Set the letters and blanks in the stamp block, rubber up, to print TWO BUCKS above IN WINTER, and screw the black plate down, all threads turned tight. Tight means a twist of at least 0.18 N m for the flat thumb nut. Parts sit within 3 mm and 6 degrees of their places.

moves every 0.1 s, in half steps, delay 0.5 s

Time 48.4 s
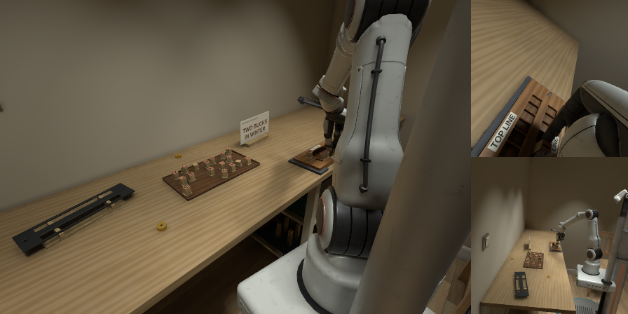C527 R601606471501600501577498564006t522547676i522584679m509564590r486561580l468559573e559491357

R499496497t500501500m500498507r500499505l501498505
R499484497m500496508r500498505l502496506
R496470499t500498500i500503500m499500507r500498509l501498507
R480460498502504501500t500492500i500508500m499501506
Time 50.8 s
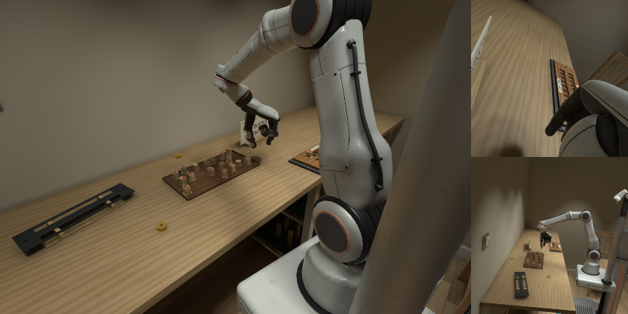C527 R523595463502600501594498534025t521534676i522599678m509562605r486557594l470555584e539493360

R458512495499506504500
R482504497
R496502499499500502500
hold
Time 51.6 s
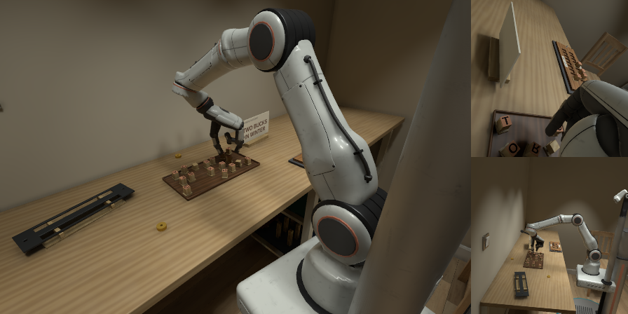C527 R494601460500600500598500521025t521534676i522599678m509562605r486557594l470555584e523503371

R503496499
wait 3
R501508503t500505500i499495500
R501516504t500511500i500489500
R501520504t500511500i500488500
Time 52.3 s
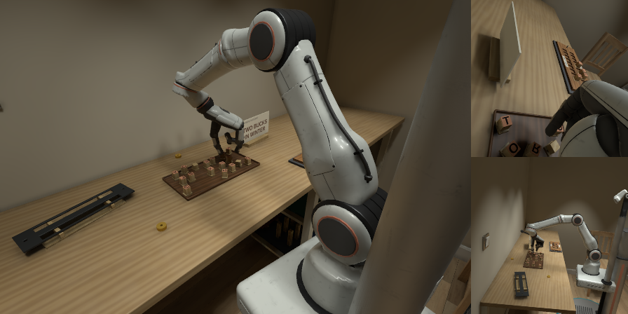C527 R494601460500600499598500521025t521534676i522599678m509562605r486557594l470555584e523503371

R501518503
R502518501t501507498i501491498m500500499r500500499l500500499
R500518500t500499500i500498500m500500501r499500500l501500500
R501512498t500502500i500498500
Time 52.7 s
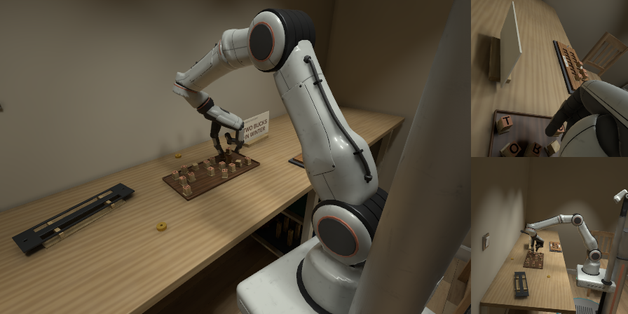C527 R494602460500600499598500521021t521537676i521597678m509562605r486557594l470555584e523503371

R503508499t501508498i502491497m500500499r500500499l500500499
Rt502523493i504477492m500499495r500500496l500500497
Rt503529489i505472488l501501496
Rt502526491i504474490m500500495r500500496l502501496
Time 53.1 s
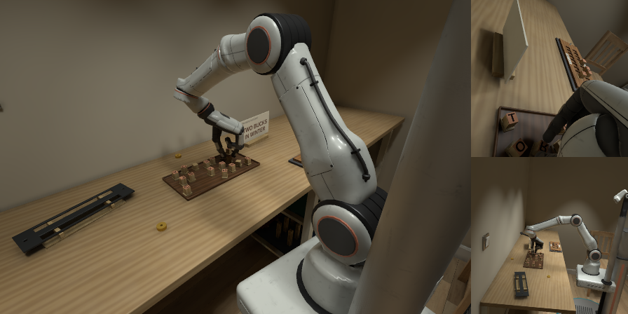C527 R494606461500600499598500521004t522548676i522585677m509562605r486557593l470555584e521504373

Rt502525491i504476490m500500495r500500496l501501496
R503488499t502523492i504477491r500501496
R505474497t503522493i504479493m500500496r500501496l500501497
R521458498500508500500t502520493i503481493m500500496r500501496l500501497
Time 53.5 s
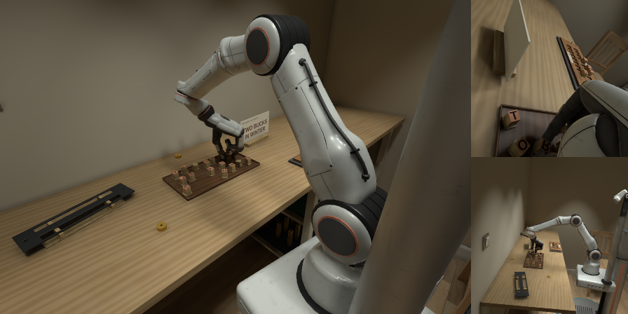C527 R494608461500600499598500521002t522548676i523582677m509561602r486557590l470556581e521505373

R545450497500516500500t502519494m500500496r500501496l500501497
R575448496500524500500t502517495i502483494m500500496r500501496l500501497
R597454492500532500500t502515496i503485495m500501496
R605474493498536499500t502514496i502486495r499502498l500501498
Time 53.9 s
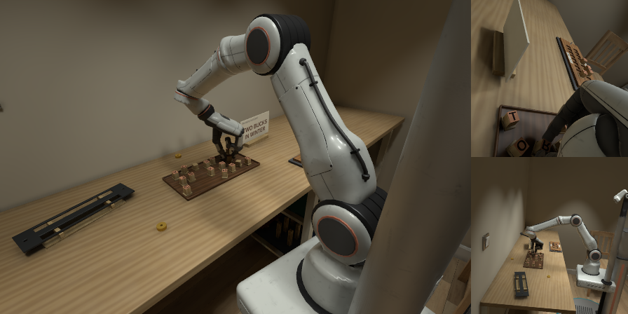C527 R494607461500600499598500521002t521549676i523582677m509561597r486557586l470557578e521505373

R605492493498536499500t502513496i502487496m500502498l500501499
R605500493499538497500i502488496r499502499
R607500492499538497500t502512496i502489496
R609500492499538497500t501511497
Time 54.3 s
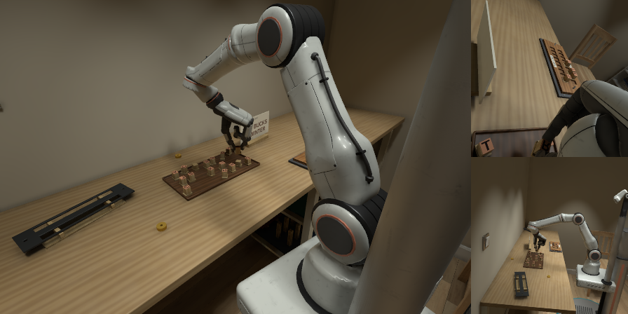C527 R509595460500600500600500503003t521548676i523583678m510562591r486559581l469558573e529500370

R605500491499536497500r500501499
R605500491497536495500t502515496i502486496
R607500492497538495500t502517495i502484495
R607502493499536497500t502517495
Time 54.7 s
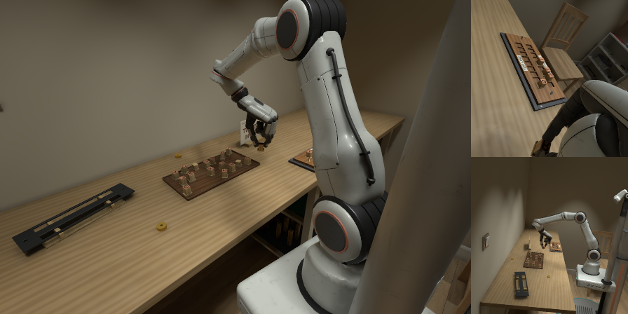C527 R532594459499600500597501476004t522548676i523583678m510564589r485560580l469559572e537498371

R603502492501536498500t502515495
R601506492499536497500t501514496i502486495
R595510492499532497500t501513497i502487496
R571512493499524497500t501512497
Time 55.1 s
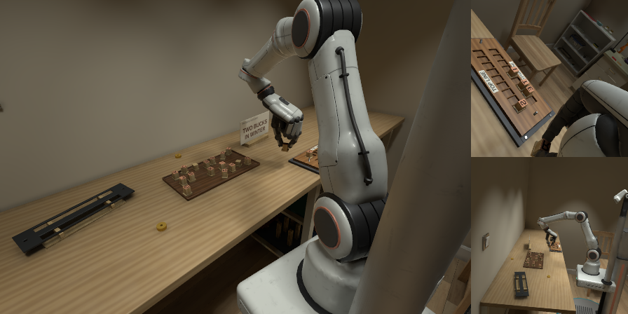C527 R552594457500600499588499453004t522548676i523583678m510564589r486561579l469559572e543498373

R545508495501516496500i502488496
R520504498t501510497i501489497
Rt501509497i501491497
Rt501508498i501492498
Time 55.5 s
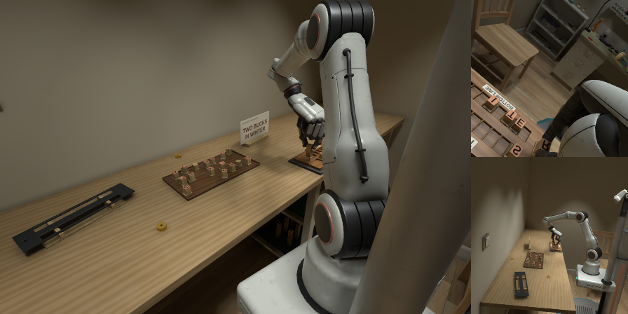C527 R575595455500600498572499431004t522549676i522583678m510564589r486561579l469559572e551500377

Rt501506498i501493498
Rt501507498i501492498
hold
R499500497
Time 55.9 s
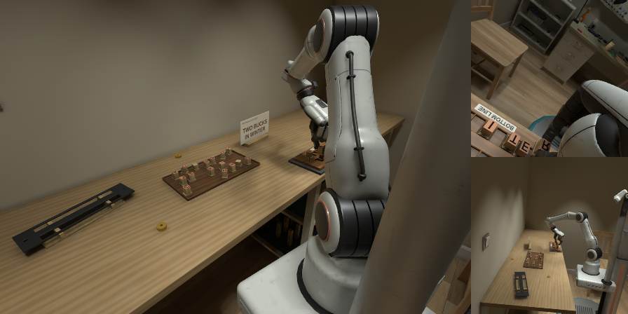C527 R583597455501600498565498424004t522548676i522584678m510564589r486561579l469559572e555501380

hold
R499498497
hold
Rt501506499i501493498
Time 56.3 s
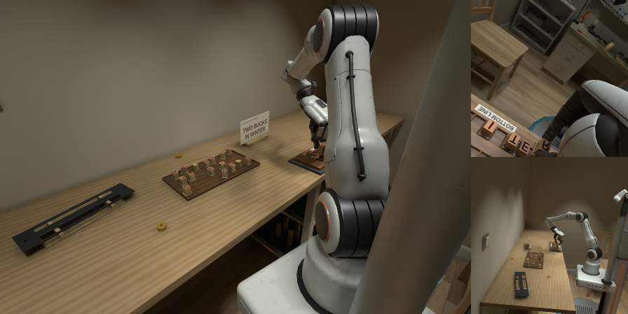C527 R583597455501600498565498424004t522548676i522584678m510564589r486561579l469559572e555501379

hold
R499506497
R499518497498500499500t501505498i501494498
R499528497i501495498m500500501r500500501l501499501
R498530499498498499500t500504499i500496499m500499502r500499502l501499502
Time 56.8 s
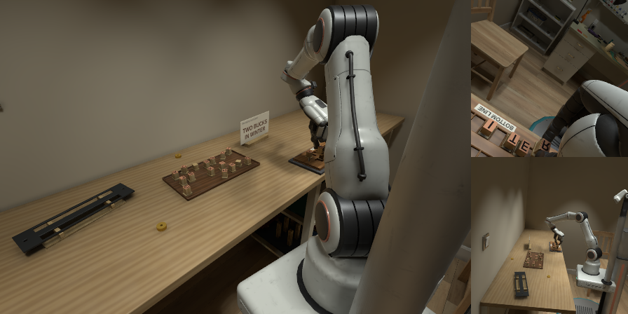C527 R583597455502600498565498424004t522548676i522584678m510564589r486561579l469559572e555501379

R501524498t501506498i501494498m500499503r500499503
R501516498t501511497i502489496
R501510498t501514496i502486495m499501500r500501499
R499508497t501515496i502485495m499501498l500501499
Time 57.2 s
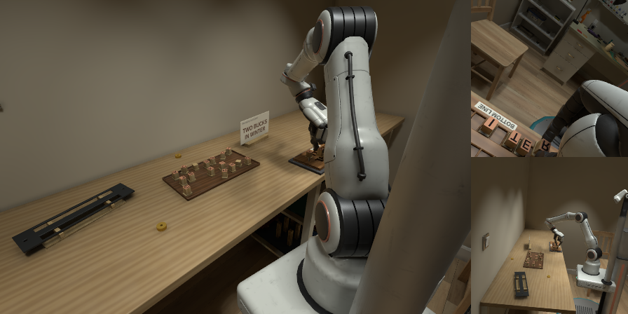C527 R583600455502600497565497424005t522547676i522584678m510564589r486561579l469559572e555502380

R499504497t502518494i503482494r500501498
Rt502518494m500500498l500501499
R501500498r499500498
Rt501516495i502483494l501500499
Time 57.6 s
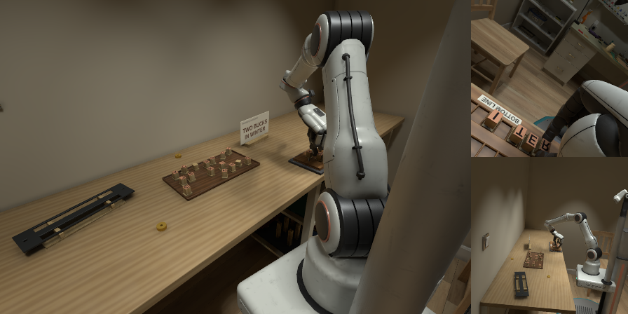C527 R583605455502600497566496425004t522548676i523583678m510563592r486560582l469558574e554503382

hold
Rt500508498i501492498r500501500
R501498496t501500500i501500500r500500501l500500501
Rt500499500i500501500
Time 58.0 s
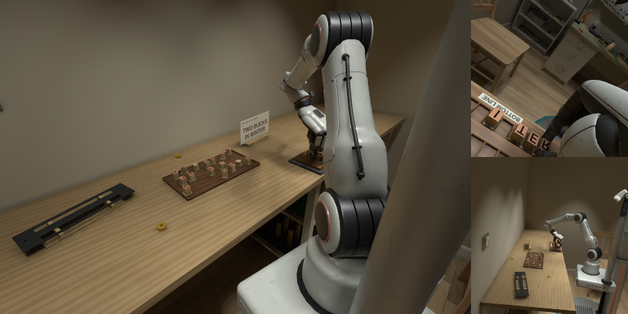C527 R583606455502600497566496425003t522549676i523583678m509564589r486561580l468560573e554503383

R501498496t500499500i500501500
Rt500499500i500502500
Rt500498500i500503500
hold
hold
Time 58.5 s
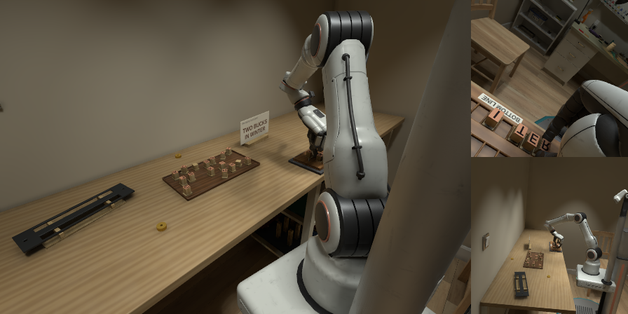C527 R583606454502600497566496425006t522547676i523584678m509564589r485561580l468560573e554503382

R501490498i499502500m500499506r501498503l501498503
R501478498t500499500i499502500r500498506
R489466496t500495500i499506500m500499511r500499505l501497507
R469460492t499490500i499509500r500496505l501499505
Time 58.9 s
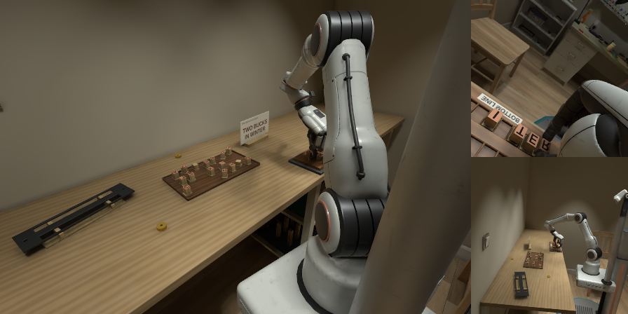C527 R583606454502600497566496425009t522545676i523587678m509564589r485561580l468560573e554503382

R445462489t500491500m500501506r500497505l500500504
R421470484500498500500m500500503r500498504l501500502
R407482482502496501500m500500503r500500503l501500502
R400492479r500501502l501500502
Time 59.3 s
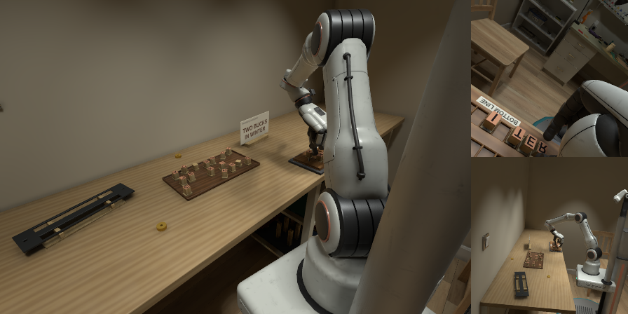C527 R583603454502600497566496425011t522544676i522590678m509562595r486559585l469558576e554503382

R402498480499498502500m499500503r500501502l500500502
R403500482499496502500r500501502l500499502
R401500482499496502500r500501502
R400500479499496504500l501499501
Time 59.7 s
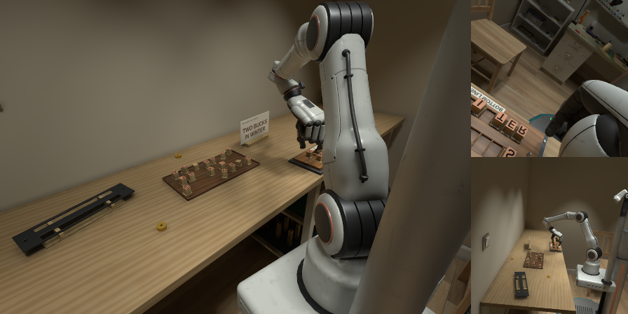C527 R569596452502600498567497425024t521535676i521598678m509562602r486556590l469556581e551500378

R403500480
R403500480501498503500
R403500482501496503500
R401498482
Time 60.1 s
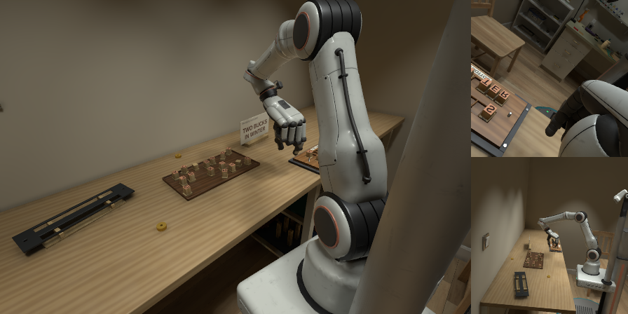C527 R547595448503600498568497427025t522534676i521599678m509562605r486557593l469556584e544499375

R403500480501496504500
R402500480
R403502480
R401510482499496502500
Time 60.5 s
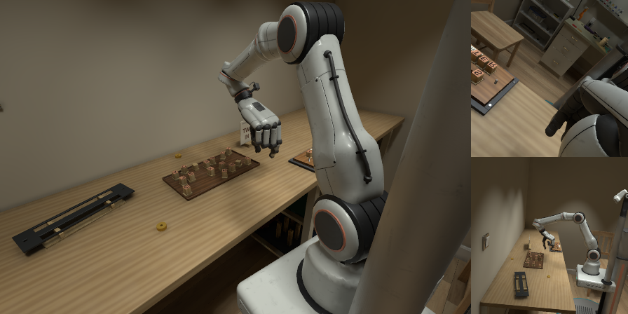C527 R525595444502600499570497429025t522534676i521599678m508562606r486557594l470555585e536500374

R405518483
R409520482501496504500
R425518485
R447512490
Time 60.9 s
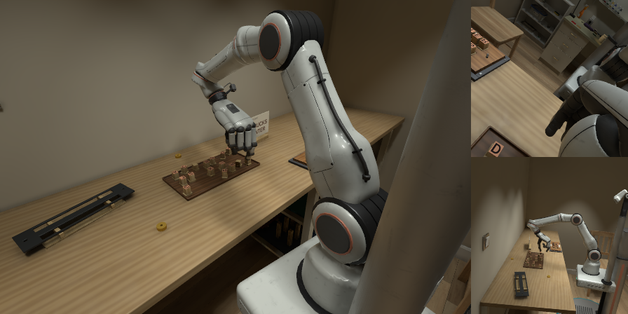C527 R503595440502600499572498430025t522534676i521599678m508562606r486557594l470555585e528503375

R472508496
hold
R502498501
hold
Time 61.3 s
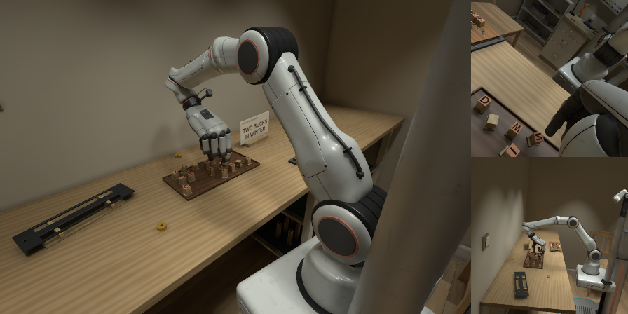C527 R482599436502600499574498432025t522534676i521599678m508562606r486557594l470555585e517509377

hold
hold
hold
R504498501
